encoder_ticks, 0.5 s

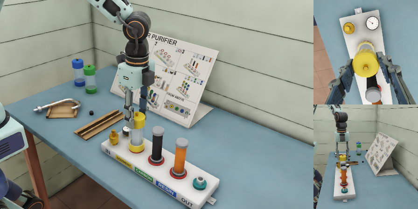R joints 16 23 -32 111 15 51 -150, 354 -300 997, 0 0 -100, 100 6 0, 50. Torso joints 377. Base. Camera -163 -768 1471, 68 52 -52, 63 -78 4
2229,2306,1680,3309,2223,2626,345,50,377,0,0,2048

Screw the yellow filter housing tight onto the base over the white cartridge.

2118,2343,1537,3310,2309,2645,915,40,377,0,0,2048
